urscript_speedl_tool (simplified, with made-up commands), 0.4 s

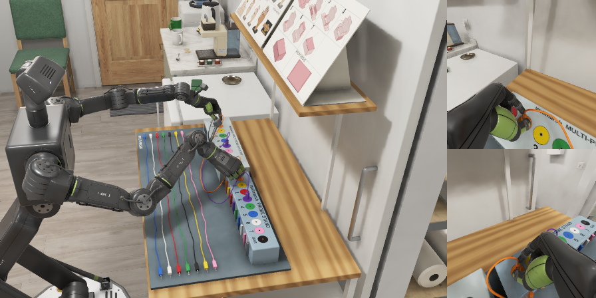R 78 1032 1452, 37 82 44, 76 0 -65, 6, tips 15 32 125, 15 62 126, 6 43 74, -10 40 65, -21 39 59. L 0 1034 1855, 51 82 -26, -45 -1 -89, 2, tips 17 -35 123, 16 -60 125, 7 -45 63, -11 -43 56, -22 -42 51. Base. Camera 1148, 1 54 84, 100 -2 0

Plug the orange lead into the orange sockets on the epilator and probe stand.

right: speedl(in_tool([0.005, 0.001, -0.008, 0.00, 0.00, 0.00]), a=5)
right: rq_move(244)
right: set_thumb([-0.001, 0.003, 0.000])
right: set_index([0.000, 0.000, 0.000])
right: set_middle([0.000, 0.000, 0.000])
right: set_ring([0.000, 0.000, 0.000])
right: set_little([0.000, 0.000, 0.000])
left: speedl(in_tool([0.007, 0.001, -0.009, 0.00, 0.00, 0.00]), a=5)
left: rq_move(248)
left: set_thumb([-0.002, 0.005, 0.002])
left: set_index([0.000, -0.002, 0.001])
left: set_middle([0.000, 0.001, 0.012])
left: set_ring([0.001, 0.005, 0.011])
left: set_little([-0.001, 0.002, 0.006])
set_base([0.000, 0.000, 0.000])
